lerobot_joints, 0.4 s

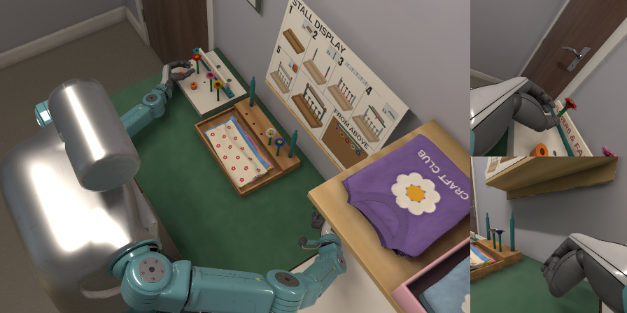R joints 76 35 -121 51 44 39 85, 610 -189 77, 8 74 -67, 90 24 36, 0, tips 21 44 80, 18 47 124, 6 44 75. L joints 8 12 17 80 -67 -18 164, 549 509 84, 98 -1 -19, -1 -100 0, 17, tips 15 -31 125, 21 -63 126, 4 -63 125. Torso joints 313. Base. Camera 64 -550 1399, 28 42 -86, 85 -53 2
{"right_j1.pos": 76.3, "right_j2.pos": 35.2, "right_j3.pos": -121.3, "right_j4.pos": 51.3, "right_j5.pos": 44.2, "right_j6.pos": 39.4, "right_j7.pos": 84.6, "right_grip.pos": 0, "right_thumb_x.pos": 21.1, "right_thumb_y.pos": 43.8, "right_thumb_z.pos": 80.4, "right_index_x.pos": 17.7, "right_index_y.pos": 47.4, "right_index_z.pos": 124.4, "right_middle_x.pos": 5.7, "right_middle_y.pos": 43.5, "right_middle_z.pos": 74.9, "left_j1.pos": 8.0, "left_j2.pos": 12.1, "left_j3.pos": 17.2, "left_j4.pos": 80.0, "left_j5.pos": -67.0, "left_j6.pos": -18.2, "left_j7.pos": 164.1, "left_grip.pos": 18, "left_thumb_x.pos": 15.2, "left_thumb_y.pos": -30.7, "left_thumb_z.pos": 124.8, "left_index_x.pos": 21.4, "left_index_y.pos": -63.0, "left_index_z.pos": 125.9, "left_middle_x.pos": 4.1, "left_middle_y.pos": -62.7, "left_middle_z.pos": 125.3, "t1.pos": 313.3, "forward.pos": 0.0, "left.pos": 0.0, "turn_left.pos": 0.0}

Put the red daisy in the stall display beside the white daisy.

{"right_j1.pos": 76.4, "right_j2.pos": 35.2, "right_j3.pos": -121.3, "right_j4.pos": 51.3, "right_j5.pos": 44.2, "right_j6.pos": 39.5, "right_j7.pos": 84.6, "right_grip.pos": 0, "right_thumb_x.pos": 21.1, "right_thumb_y.pos": 43.9, "right_thumb_z.pos": 80.5, "right_index_x.pos": 17.7, "right_index_y.pos": 47.4, "right_index_z.pos": 124.7, "right_middle_x.pos": 5.7, "right_middle_y.pos": 43.5, "right_middle_z.pos": 74.8, "left_j1.pos": 13.9, "left_j2.pos": 11.1, "left_j3.pos": 18.5, "left_j4.pos": 72.8, "left_j5.pos": -74.5, "left_j6.pos": -16.2, "left_j7.pos": 168.5, "left_grip.pos": 18, "left_thumb_x.pos": 15.0, "left_thumb_y.pos": -30.5, "left_thumb_z.pos": 124.8, "left_index_x.pos": 21.4, "left_index_y.pos": -63.0, "left_index_z.pos": 125.9, "left_middle_x.pos": 4.1, "left_middle_y.pos": -62.4, "left_middle_z.pos": 125.3, "t1.pos": 313.3, "forward.pos": -0.1, "left.pos": 0.0, "turn_left.pos": 0.0}
